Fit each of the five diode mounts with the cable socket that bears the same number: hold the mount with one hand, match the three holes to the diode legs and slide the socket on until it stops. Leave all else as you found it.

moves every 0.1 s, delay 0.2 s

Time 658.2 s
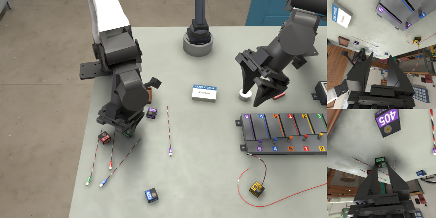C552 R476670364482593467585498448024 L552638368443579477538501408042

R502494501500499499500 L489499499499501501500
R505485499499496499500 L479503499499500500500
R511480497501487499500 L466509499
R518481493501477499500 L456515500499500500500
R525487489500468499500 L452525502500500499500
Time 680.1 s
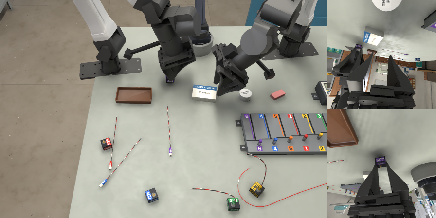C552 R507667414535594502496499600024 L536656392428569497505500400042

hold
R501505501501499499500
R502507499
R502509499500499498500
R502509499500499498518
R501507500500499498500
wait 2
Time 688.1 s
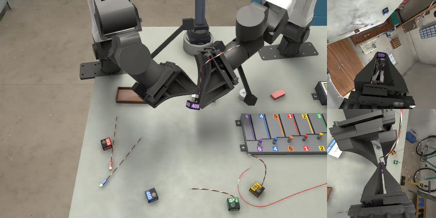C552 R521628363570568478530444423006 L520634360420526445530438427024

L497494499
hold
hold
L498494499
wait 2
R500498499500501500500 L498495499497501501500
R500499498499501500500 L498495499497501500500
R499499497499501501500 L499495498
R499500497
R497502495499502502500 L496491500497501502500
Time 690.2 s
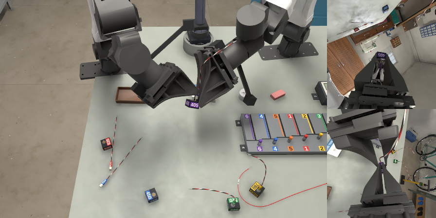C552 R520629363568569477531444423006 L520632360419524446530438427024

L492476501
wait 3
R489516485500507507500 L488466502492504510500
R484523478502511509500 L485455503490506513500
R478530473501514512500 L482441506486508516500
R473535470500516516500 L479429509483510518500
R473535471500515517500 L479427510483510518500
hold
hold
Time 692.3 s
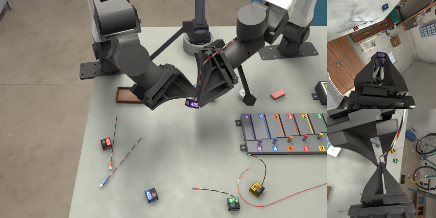C552 R520629361568570476529445422006 L519632360419523446531439427024

R504495501499499498500 L501504500501500499500
R502497499499500499500 L499499501500500500500
R500499497499501500500 L498495501499501501500
L499495500
R501499498
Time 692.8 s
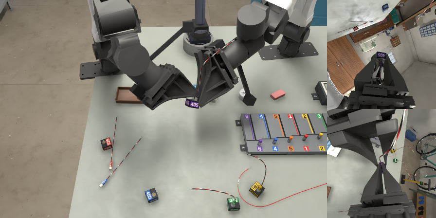C552 R520629362569569477530445422006 L520632360419523446531439427024

L499495500
hold
hold
R500499498499500500510
R500499498499500500505
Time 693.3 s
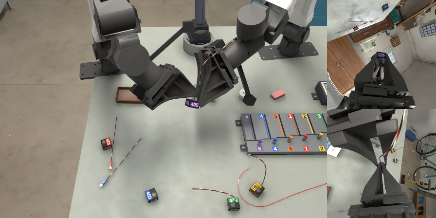C552 R520629362568569477530445422006 L520632360419523446531439427024

hold
L499495501499501502500
R499495498
R495488500498500499500 L498495501
R486482502497501501500 L499496500499500501500
R473480502497504505500 L499496499500499501500
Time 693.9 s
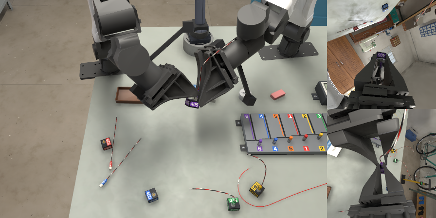C552 R520629362568569477530445422011 L520632360419523446532439427024

R461486501497508511500 L502499493504495501500
R454499498498511519500 L507504486511489502500
R450517497501514525500 L509508479518483503500
R448535497505514529500 L513511474523477504500
R446543497508513531500 L516517471525472504500
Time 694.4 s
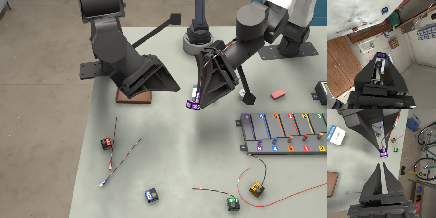C552 R506626362555578470530448420011 L521633358423526442537444426024

R447544498510512532500 L517524469526469504500
R450544499512509530517 L518529467525467505500
R453544500513507529500 L519531466523465505500
R458543499512505526525 L520533467520463505500
R461543497511503525500 L521537467518461505500
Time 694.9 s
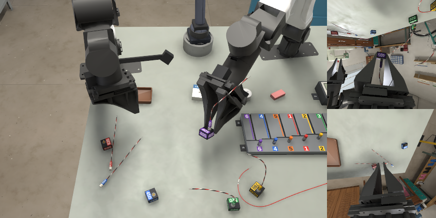C552 R482643359503596472532472409017 L528643346450549428573479435024

R467538497509502521500 L520541469515462504500
R476528497507501516500 L518543472512465503500
R484518499504500510500 L514539478509473503500
L508528485504484502500
L505520491502492501500
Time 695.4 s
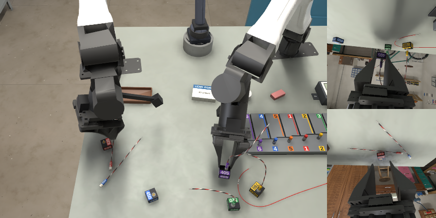C552 R466660356466593486532497405042 L538661331491567427599499486024

L504517497
L504513499501498499518
L503509499
hold
hold
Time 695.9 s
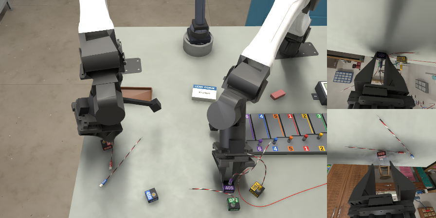C552 R464662356463592486532499405042 L540670329499571429600501499033

hold
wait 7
R497507500501500501500
R496510500
R495515499501501501500
R494519499501501500500
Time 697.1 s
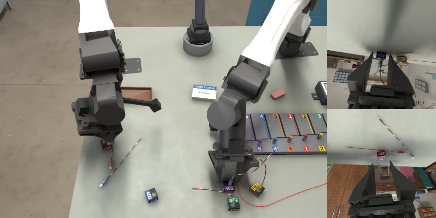C552 R464662356463592486532499405042 L540670329499571429600501500042

R494521499
R494519499
R496515499
R497512500501500500460
R498509501502500500460
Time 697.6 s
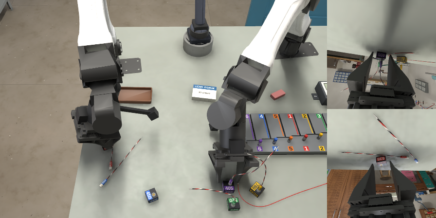C552 R463669355463592487531499405042 L540670329499571429600501500042

R499506502502500500473
hold
R499504502 L502506500
R502496500501499499500 L500496506500499500500
R505486498500497498500 L498485512500501500500
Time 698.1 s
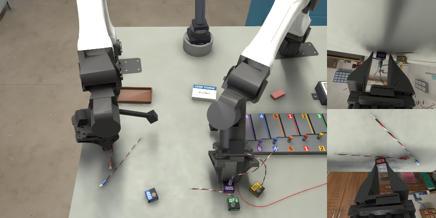C552 R462670354463592487531498405024 L540670329499571429600501500042

R511479499500491497500 L497476519501505499500
R517476500500483496500 L495469523502511498500
R524480502500473495500 L494466518503521498500
R527487503501466495500 L494467512503530498500
R530493503501461496500 L492475513504535498500
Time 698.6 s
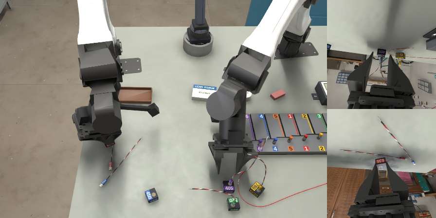C552 R465666355467593485541500409024 L538665334496572431600499493042

R531497503500458496500 L492481513504536498500
R531499503499457497500 L492482513503536499500
R530501504498456498500 L490481513501537501500
R529502503497458499500 L490481512498536504500
R528503503496459499500 L491482512497534506500
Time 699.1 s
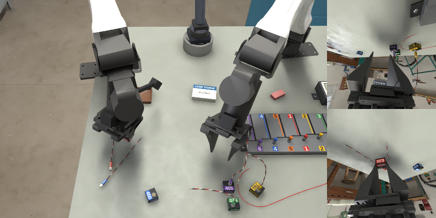C552 R479663357487595473588499452024 L534658341464578450580498440042

R526507503496461500500 L494487511497527506500
R524512503497463501500 L497491510498519505500
R520512503497470500500 L499492506498510503500
R515510502498478500500
R508508503499488500500
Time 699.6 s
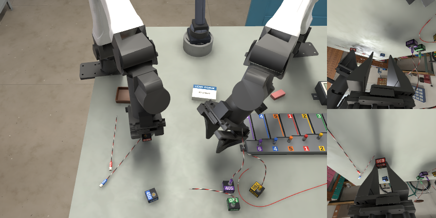C552 R491666359507594467598499518024 L530656347439575473541501409042

L503495504500501500500
R502505502
L503495503
hold
hold
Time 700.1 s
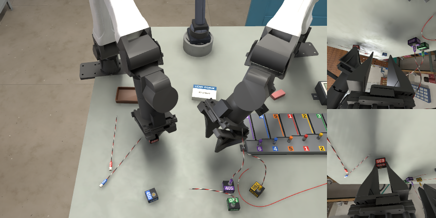C552 R495668359513593466594500535024 L530655347438574475538501408042

hold
R502502500498498500500
R501501498495499499500
R501502498493500498500
R502501498492500497500
R503501497492499498500
R502500496493500498518
R501500497
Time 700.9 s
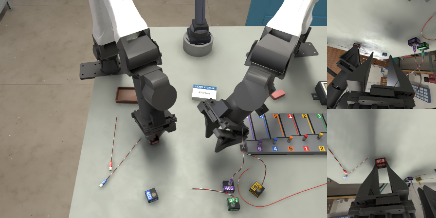C552 R495670359515591461594500535024 L530655347438574475538501408042

hold
hold
R500497500
R500490500
R498482501498501500500 L500495504
R491472499499504500500 L490497507501501499500
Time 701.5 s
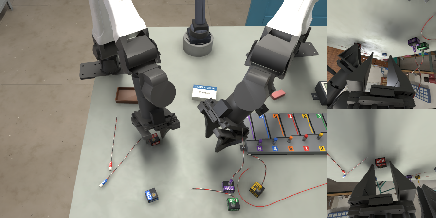C552 R496670358517589457593500536042 L530655347438574475538501408042

R482467493498509499486 L477499511
R467476480499515499500 L459500516
R454490469501520499481 L446504521
R450503464500521498500 L441513523500500500500
R455511465499519498500 L444519522
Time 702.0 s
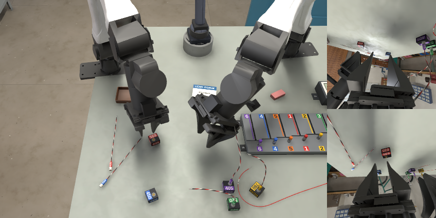C552 R488662356512589455597500526028 L521654351438574476537501407042

R465513471499514499500 L456519517
R478509478499509499500 L470514509499499501500
R488504486 L481507504
L489503500
hold
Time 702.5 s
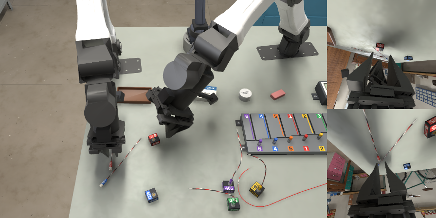C552 R469666342500589454600499499018 L500661361438575476537501407042

R500498493499501499500
hold
hold
hold
hold
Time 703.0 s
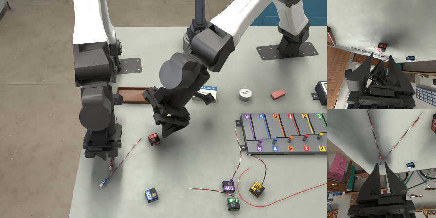C552 R468666341500589454600499498018 L498661361438574476537501407042

hold
R500507497500500499500 L496510497500499500500
R500515499501499499500 L495517498500499499500
R499520500501498500500 L494523498
R498521502 L493523498
R498518503502499500500 L492519498500499500500
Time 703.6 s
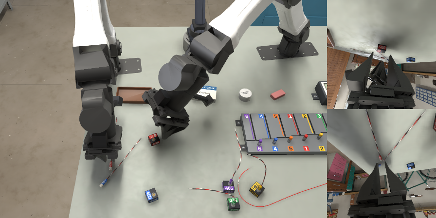C552 R468668340500588453600499498018 L497664361438575476537501407042

R498514504 L493513498500499500500
R499510505502499500500 L494510498
R499510505503499500482 L495506498500499500460
R499510506 L495502498500499501460
L495501498499499501465
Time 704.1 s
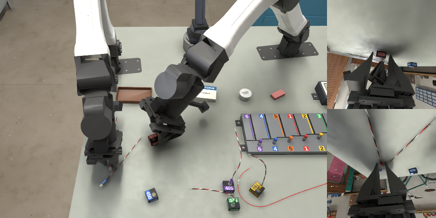C552 R467672340500589454600499499018 L495669360438575476537501407042

hold
R498508505 L496499498
R498498502501500500500 L497489498
R499485498499500499500 L499477496498499502500
R501470496497502497500 L502466489494499505500
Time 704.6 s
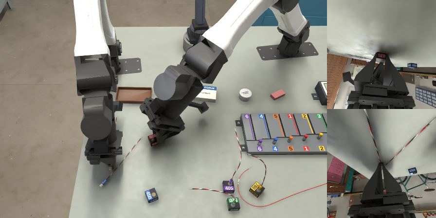C552 R468672340501589454600499499006 L495669360438575475538501407024

R505456492493506493500 L504456481489499508500
R510448489488514484500 L506446469482498513500
R514447488486520476500 L506442459477497516500
R516450489487523470500 L506444454473497518500
R519451488487523466500 L505449451471497519500
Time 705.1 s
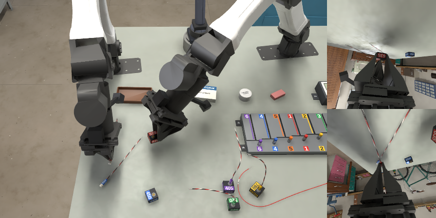C552 R469660339505586449599489491006 L496658354433567467539494408024

R521452488489522463500 L505461452470496517500
R521456490491520462500 L505470453470496516500
R521458490495518460500 L504470452469495517500
R521459490498515458500 L503472453470495516500
R521462488501512458500 L504482463476496512500
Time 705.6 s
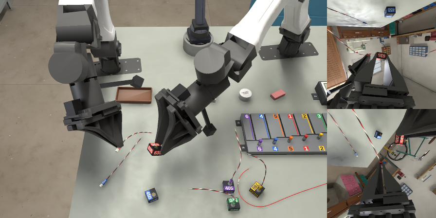C552 R479638334526566430568436464006 L499639332423525442549466420024

R521469488504509459500 L503492474484497508500
R523475488505506462500 L501495485491498504500
R525484486506503466500 L499494492
R524498486505502477500
R524510488503502487500
